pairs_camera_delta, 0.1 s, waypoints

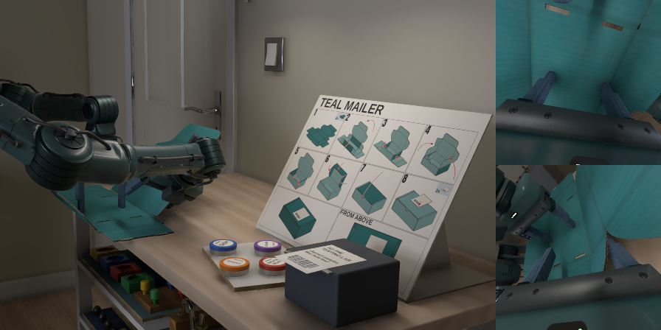R -206 65 1301, -62 38 69, 78 34 52, 86. L -321 87 1354, -3 98 18, -86 7 -51, 79. Base. Camera 1204, 1 -98 -18

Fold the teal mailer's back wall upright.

R: position x=+1 y=-2 z=+1 rotation rx=+0.7 ry=-0.7 rz=-0.3 grip=-1 | L: position x=-1 y=+7 z=+1 rotation rx=-0.6 ry=+0.0 rz=+1.3 grip=+1 | base forward=+0 left=+0 turn_left=+0.0
